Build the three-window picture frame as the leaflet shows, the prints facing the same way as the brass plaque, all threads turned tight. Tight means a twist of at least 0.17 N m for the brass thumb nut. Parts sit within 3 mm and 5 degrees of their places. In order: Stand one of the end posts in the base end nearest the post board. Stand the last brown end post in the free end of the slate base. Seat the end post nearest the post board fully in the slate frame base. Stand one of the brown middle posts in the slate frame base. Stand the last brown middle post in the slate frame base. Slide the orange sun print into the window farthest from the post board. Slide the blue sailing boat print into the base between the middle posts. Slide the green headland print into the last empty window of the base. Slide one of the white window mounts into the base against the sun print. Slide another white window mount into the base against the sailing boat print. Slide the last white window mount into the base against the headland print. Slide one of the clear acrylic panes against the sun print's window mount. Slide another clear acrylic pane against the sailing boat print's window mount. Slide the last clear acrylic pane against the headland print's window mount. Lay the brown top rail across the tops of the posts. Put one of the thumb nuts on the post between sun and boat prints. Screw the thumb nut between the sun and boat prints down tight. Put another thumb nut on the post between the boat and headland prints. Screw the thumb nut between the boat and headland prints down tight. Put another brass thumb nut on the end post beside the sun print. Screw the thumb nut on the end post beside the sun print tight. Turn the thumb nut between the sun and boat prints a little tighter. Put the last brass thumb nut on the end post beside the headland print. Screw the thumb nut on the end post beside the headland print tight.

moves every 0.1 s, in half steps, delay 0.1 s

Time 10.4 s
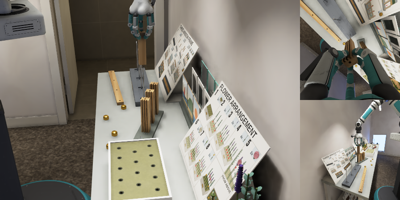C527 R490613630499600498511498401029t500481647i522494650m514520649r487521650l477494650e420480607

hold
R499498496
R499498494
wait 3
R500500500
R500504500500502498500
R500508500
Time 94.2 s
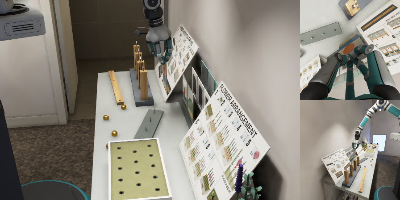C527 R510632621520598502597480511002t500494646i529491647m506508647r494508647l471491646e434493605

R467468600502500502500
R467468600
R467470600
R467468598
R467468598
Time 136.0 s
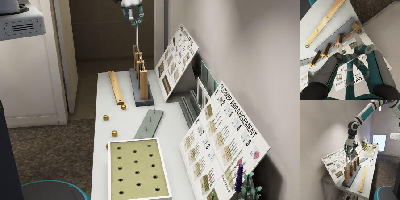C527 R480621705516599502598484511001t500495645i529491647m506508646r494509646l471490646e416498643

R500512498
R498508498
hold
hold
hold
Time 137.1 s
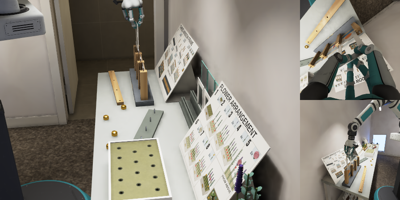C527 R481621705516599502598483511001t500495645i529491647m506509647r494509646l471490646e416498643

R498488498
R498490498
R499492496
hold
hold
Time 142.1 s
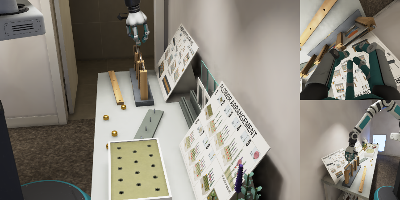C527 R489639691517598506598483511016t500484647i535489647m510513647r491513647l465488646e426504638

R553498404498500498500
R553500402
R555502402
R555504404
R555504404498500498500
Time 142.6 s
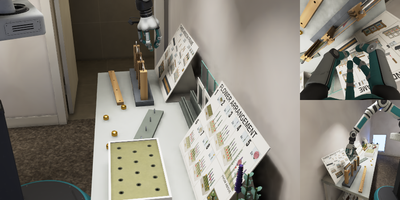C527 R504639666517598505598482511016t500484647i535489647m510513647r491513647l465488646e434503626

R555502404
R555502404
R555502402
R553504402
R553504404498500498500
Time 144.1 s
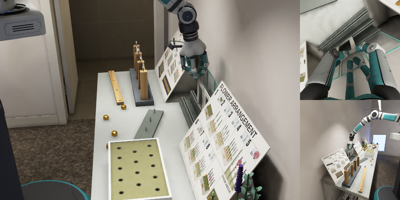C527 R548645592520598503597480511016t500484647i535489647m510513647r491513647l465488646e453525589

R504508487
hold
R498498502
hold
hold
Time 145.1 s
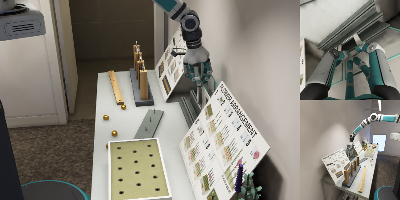C527 R549652590520598503597480511016t500484647i535489647m510513647r491513647l465488646e454530588

hold
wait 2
R498498500
R498498502
hold
R498498502
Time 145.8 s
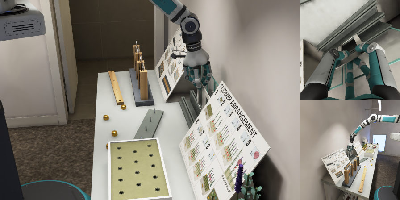C527 R549652590520598503597479511016t500484647i535489647m510513647r491513647l465488646e454530589

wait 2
Rt500510498i494502500m495494498r504494499l506502500
hold
Rt500509498m495494498r505494498
Rt500505499m495493497r506493496
Rt500507498
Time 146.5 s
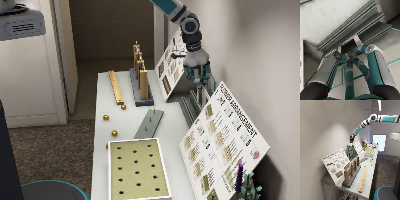C527 R549653590520598503597479511003t500492646i529490647m507508646r493509647l470490646e454530589

Rt500510496m493492495r505494496
Rt500511495m492491493r507492494
Rt500512493r508491493
Rt500512492m492491493
Rt500512491
Rt500511490m492490493
hold
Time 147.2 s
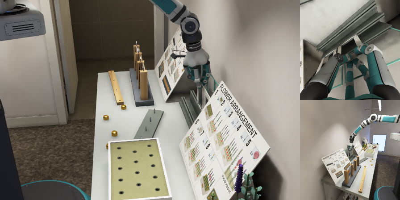C527 R549653590520598503597480511001t500494646i529491647m506508647r494508647l471490646e454530589

R498496500
R496488499
R496478499
R496468499
R493464503
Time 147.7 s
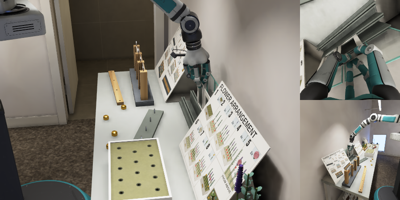C527 R549650590520598503597479511001t500493644i529491647m506507646r494508646l471490646e453527589

R482458513
R467456529
R452456553
R441460571
R437462581500500502500
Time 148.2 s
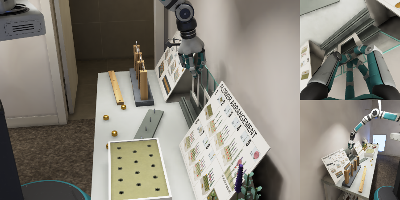C527 R541639598521598503597479511001t500493644i529491647m506507646r494508646l471490646e448512594

R439462583
R439462583
R439462583
R439462581500500502500
R439462581
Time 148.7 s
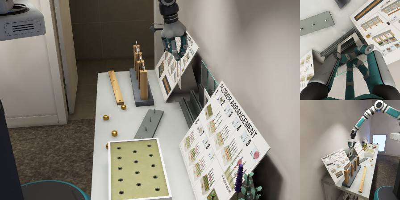C527 R523629623520598502597480511001t500494644i529491647m506507646r494508646l471490646e438498605

R439462581
R439462581
R439462581502498502500
R439462581
R440462579500500502500
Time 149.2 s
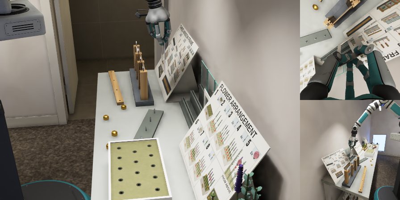C527 R509620643519598502597481512001t500494644i529491647m506507646r494508646l471490646e426488614

R440464579500500502500
R439466581
R439466581502500502500
R439472581
R440482577
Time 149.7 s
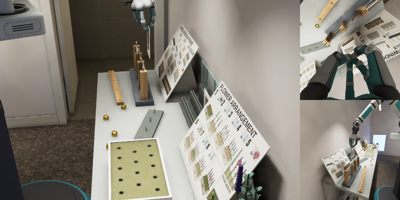C527 R491610667518598502598482512001t500494644i529491647m506507646r494508646l471490646e415482622

R453512561
R471540538
R487546516
R496532501
R499516496
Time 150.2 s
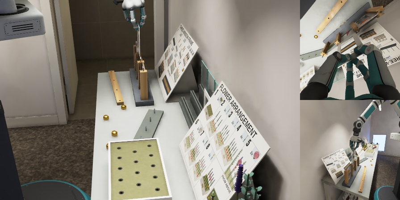C527 R484617677518598502598482512001t500494644i529491647m506507646r494508646l471490646e415486628

hold
R498498498
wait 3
R499498496
R499498494
hold
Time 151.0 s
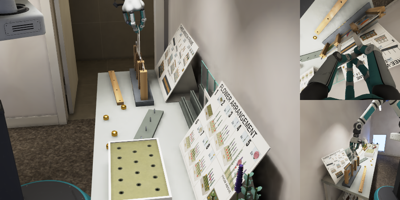C527 R484619677518598502598482512001t500494644i529491647m506507646r494508646l471490646e416486628

hold
hold
R501502496
R503506496500498498500
R503510496
R500512498
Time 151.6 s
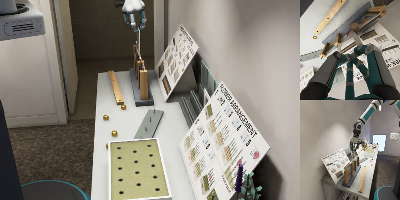C527 R484620676518598502597481513001t500494644i529491647m506507646r494508646l471490646e416487629

R498512498502500500500
R498510498
R499506496
hold
hold
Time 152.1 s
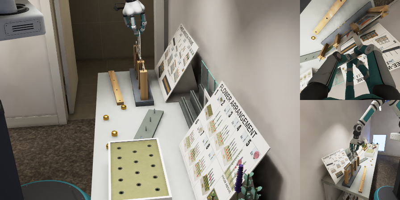C527 R484623676518598503597482513001t500494644i529491647m506507646r494508646l471490646e417488629

hold
R498508498
R498520498
R500538498
R500552498
R499560496
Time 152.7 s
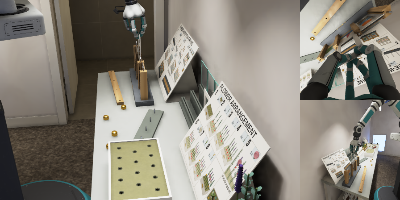C527 R484631676518598503598482513001t500494644i529491647m506507646r494508646l471490646e420493632

R498562498
R498562498
R499560496
R499552496
R498544498
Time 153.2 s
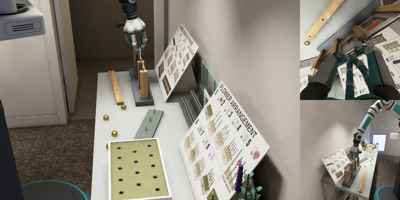C527 R484646676518598503598482513001t500494644i529491647m506507646r494508646l471490646e426503636

R498530498
R498516498
R500504498
R498500498
hold
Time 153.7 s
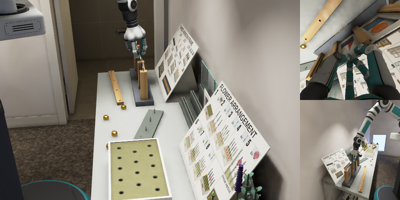C527 R484652676518598503597482513001t500494644i529491647m506507646r494508646l471490646e428506638

hold
Rt500495500i506498500m503505500r497505500l494498500
Rt500492499
Rt500492499m503505500r497505500
Rt500495501m503504500r498503500
Rt500498502
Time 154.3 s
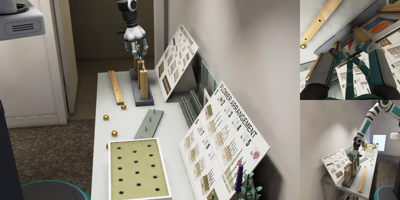C527 R484652676518598503597481513014t500485644i534489647m509512646r490512646l465489646e428506638

Rt500499503m501501501r500501501
hold
hold
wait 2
R501486496
R501470494
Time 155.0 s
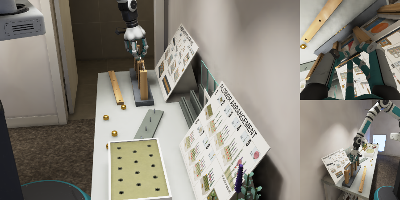C527 R484651676518598503597481513017t500484647i535489647m510514647r490513647l465488646e428506637

R507448483
R516436466
R533446441
R546468419
R555486406
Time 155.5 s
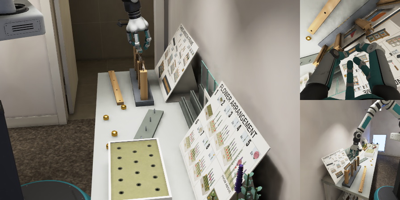C527 R493639663518598503597481513017t500484647i535489647m510514647r490513647l465488646e427497628

R555494404
R555496404498502498500
R555500404
R555502404
R553502404
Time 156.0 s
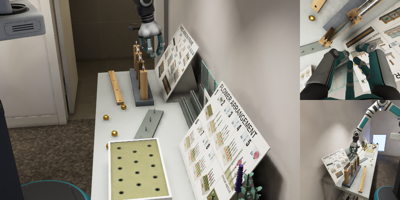C527 R508639637519598503597481512017t500484647i535489647m510514647r490513647l465488646e435498615

R553502406
R555502406
R553504404
R553504404
R553502406500500498500
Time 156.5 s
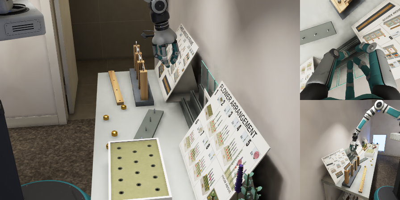C527 R522640615519598503597481512017t500484647i535489647m510514647r490513647l465488646e442503601

R553502406
R555502406
R555502406
R553504406
R552504408498502498500
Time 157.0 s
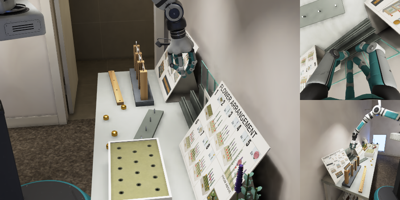C527 R537641590519598503597481512017t500484647i535489647m510514647r490513647l465488646e448512588

R552506408
R552506408
R549510413
R543512424
R527514448
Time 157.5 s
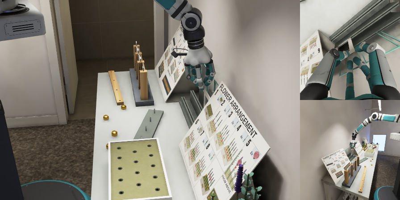C527 R551644566520598503597480511017t500484647i535489647m510514647r490513647l465488646e453528577

R515514470
hold
R498500498
hold
hold
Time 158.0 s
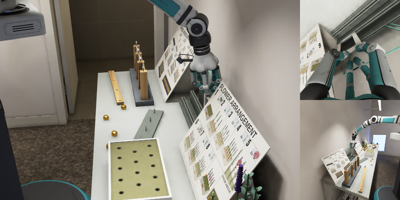C527 R553647562520598503597480511017t500484647i535489647m510514647r490513647l465488646e454533575

hold
hold
R497498504
R497496506
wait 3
R494504499
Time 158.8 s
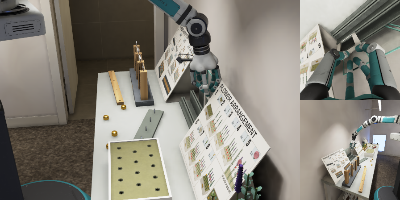C527 R553646563520598502597480511017t500484647i535489647m510514647r490513647l465488646e454533575

R490510496
R492518497500500498500
R496520499
R496520501
R498514502
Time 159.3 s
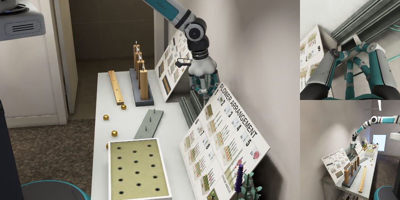C527 R552651562521598503597479511017t500484647i535489647m510514647r490513647l465488646e454535575

hold
R498500500
hold
hold
Rt500510498i494502500m497495499r503495499l506502500
Rm496494499r504495499
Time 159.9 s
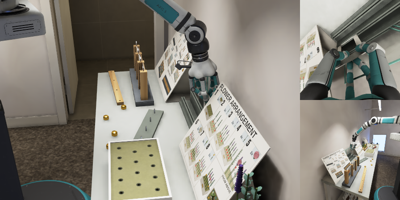C527 R552653562521598503597479511016t500485647i535489647m510513647r490513647l465488646e454536574

Rt500509498m496494498r504494498
Rm495493497r505493497
Rt500506498m494493496r505493497
Rt500508497r506493496
Rt500510496r507493495
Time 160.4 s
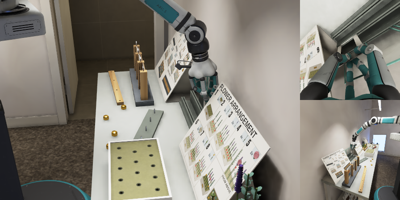C527 R552652562521598503597479511002t500494646i529491647m507508647r494508647l471490646e454536574

Rt500511495
Rt500511493
Rt500510492r506492495
hold
hold
R498488502
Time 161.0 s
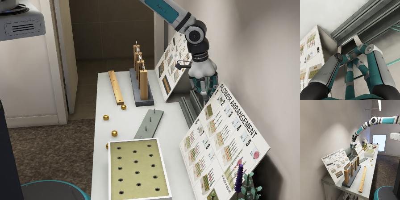C527 R552653562521598503597479511002t500495645i529491647m507509647r494509647l471490646e454536574

R498476502
R496468501
R494462501
R487448502
R478436510
